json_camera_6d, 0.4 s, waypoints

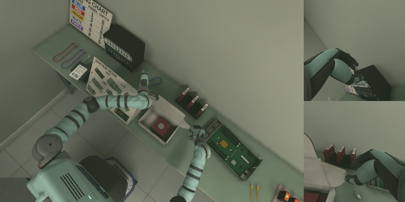R 255 174 1142, -46 -19 87, 80 -52 31, 24, tips 13 21 105, 18 58 105, 3 58 105. L -38 -152 1110, 0 -38 93, 4 93 38, 24, tips 13 -21 104, 18 -58 105, 4 -58 105. Base. Camera 2149, 10 -39 -92
{"right": {"position": [0.255, 0.174, 1.142], "rotation": [-0.390, -0.833, -0.392, 0.798, -0.518, 0.308], "gripper": 0.024, "thumb": [0.013, 0.021, 0.105], "index": [0.018, 0.058, 0.105], "middle": [0.003, 0.058, 0.105]}, "left": {"position": [-0.038, -0.152, 1.110], "rotation": [0.999, -0.039, -0.012, 0.041, 0.925, 0.378], "gripper": 0.024, "thumb": [0.013, -0.021, 0.104], "index": [0.018, -0.058, 0.105], "middle": [0.004, -0.058, 0.105]}, "base": [0.000, 0.000, 0.000]}

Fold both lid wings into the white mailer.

{"right": {"position": [0.255, 0.174, 1.142], "rotation": [-0.390, -0.833, -0.392, 0.798, -0.518, 0.308], "gripper": 0.024, "thumb": [0.013, 0.021, 0.105], "index": [0.018, 0.057, 0.106], "middle": [0.003, 0.058, 0.105]}, "left": {"position": [-0.019, -0.110, 1.114], "rotation": [0.958, 0.205, 0.202, -0.205, 0.979, -0.025], "gripper": 0.024, "thumb": [0.013, -0.021, 0.104], "index": [0.018, -0.058, 0.105], "middle": [0.004, -0.058, 0.106]}, "base": [0.000, 0.000, 0.000]}
